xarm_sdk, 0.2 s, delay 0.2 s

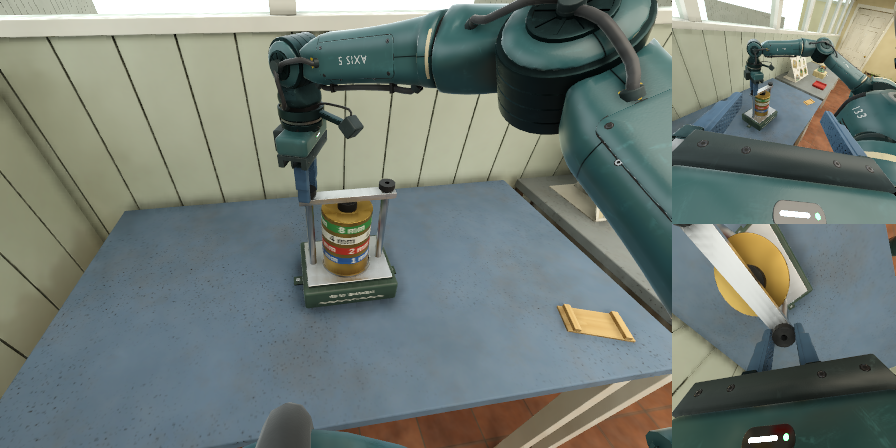R 564 -23 251, 0 -1 -100, -92 38 0, 29. L 239 271 491, 50 -85 -16, -86 -50 -3, 110. Base. Head -8 40. Camera 114 -12 548, 76 -11 -64, -14 -99 0
right.set_servo_cartesian([564.5, -23.1, 251.4, -179.9, -0.4, -112.4])
right.set_gripper_position(222)
left.set_servo_cartesian([238.9, 270.8, 491.1, -168.0, -80.5, -71.7])
left.set_gripper_position(850)
base.move(0.0, 0.0, 0.0)
head.move(-7.9, 40.1)

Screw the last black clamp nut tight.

right.set_servo_cartesian([564.4, -23.2, 251.5, -179.9, -0.4, -112.9])
right.set_gripper_position(351)
left.set_servo_cartesian([238.8, 270.8, 491.1, -167.9, -80.6, -71.8])
base.move(0.1, -0.1, 0.0)
